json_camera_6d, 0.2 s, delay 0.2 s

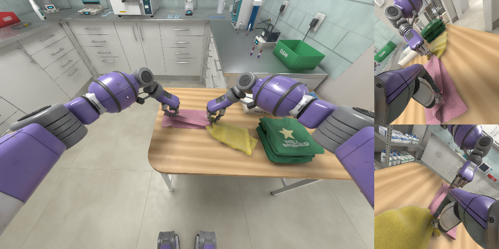R 127 -21 610, 0 62 78, -100 0 0, 0, tips 15 37 123, 16 55 124, 7 45 63, -10 43 56. L -78 -48 624, -6 56 82, -100 -3 -6, 0, tips 16 -38 123, 16 -56 123, 7 -45 63, -10 -43 56. Base. Head 0 52. Camera 1309, 0 -62 -78
{"right": {"position": [0.127, -0.021, 0.610], "rotation": [0.007, 0.784, -0.620, -1.000, 0.005, -0.005], "gripper": 0.000, "thumb": [0.015, 0.037, 0.123], "index": [0.016, 0.055, 0.124], "middle": [0.007, 0.045, 0.063], "ring": [-0.010, 0.043, 0.056]}, "left": {"position": [-0.078, -0.048, 0.624], "rotation": [0.011, 0.825, -0.564, -0.998, -0.025, -0.056], "gripper": 0.000, "thumb": [0.016, -0.038, 0.123], "index": [0.016, -0.056, 0.123], "middle": [0.007, -0.045, 0.063], "ring": [-0.010, -0.043, 0.056]}, "base": [0.000, 0.000, 0.000], "head": [-0.002, 0.902]}

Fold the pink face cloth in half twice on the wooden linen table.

{"right": {"position": [0.127, -0.013, 0.612], "rotation": [0.007, 0.784, -0.621, -1.000, 0.005, -0.005], "gripper": 0.000, "thumb": [0.016, 0.046, 0.120], "index": [0.018, 0.047, 0.121], "middle": [0.007, 0.045, 0.063], "ring": [-0.010, 0.043, 0.056]}, "left": {"position": [-0.083, -0.019, 0.623], "rotation": [-0.034, 0.794, -0.608, -0.993, -0.096, -0.070], "gripper": 0.000, "thumb": [0.016, -0.044, 0.121], "index": [0.017, -0.051, 0.122], "middle": [0.007, -0.045, 0.063], "ring": [-0.010, -0.042, 0.056]}, "base": [0.000, 0.000, 0.000], "head": [-0.001, 0.902]}
